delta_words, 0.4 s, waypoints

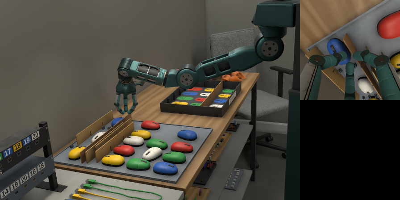R -158 620 1685, -9 99 4, 10 5 -99, 17, tips 0 -16 152, 14 8 152, -15 8 152. Base. Camera 701, -2 32 95, 100 7 0

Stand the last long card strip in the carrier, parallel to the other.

R left 1 down 27 open 1t500500501i500501500m500500500 B500500500
